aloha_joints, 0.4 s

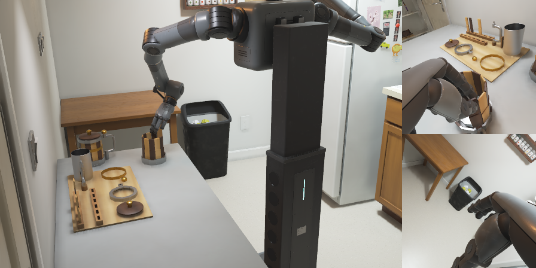R joints -29 61 57 134 80 -89 13, 374 -478 1343, 0 0 -100, 100 0 0, 96, tips 17 -13 122, 29 106 123, 6 107 125, -18 107 121. L joints 63 51 -104 73 -106 88 20, 440 365 954, 20 38 -90, 85 -53 -4, 0, tips 17 -38 123, 24 -54 125, 6 -54 124, -14 -42 57. Torso joints 894. Base. Camera -1295 1072 1603, 82 -45 -34, -49 -87 -3
[1.099, 0.884, -1.809, 1.275, -1.855, 1.545, 0.348, 0.00, 0.017, -0.038, 0.123, 0.024, -0.054, 0.125, 0.006, -0.054, 0.124, -0.014, -0.042, 0.057, -0.513, 1.060, 0.990, 2.343, 1.399, -1.546, 0.225, 1.00, 0.017, -0.013, 0.122, 0.029, 0.106, 0.123, 0.006, 0.107, 0.125, -0.018, 0.107, 0.121, 0.894, 0.000, 0.000, 0.000]

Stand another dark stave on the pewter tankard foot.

[1.082, 0.859, -1.810, 1.237, -1.860, 1.529, 0.342, 0.00, 0.019, -0.051, 0.119, 0.023, -0.046, 0.122, 0.006, -0.048, 0.121, -0.013, -0.042, 0.057, -0.513, 1.060, 0.990, 2.343, 1.399, -1.546, 0.225, 1.00, 0.017, -0.013, 0.122, 0.029, 0.106, 0.124, 0.006, 0.107, 0.125, -0.018, 0.107, 0.121, 0.894, 0.000, 0.000, 0.000]
